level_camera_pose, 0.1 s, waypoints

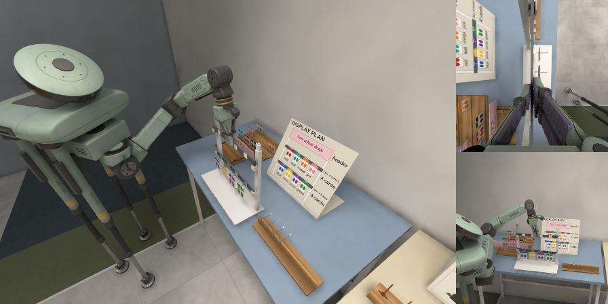R -15 457 690, 11 97 -20, -87 0 -50, 4. Base. Camera 747, -4 60 80, 100 7 0
R496614423511597480413500450004 B500500500

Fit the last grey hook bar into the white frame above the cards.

R497615423511597480413500451000
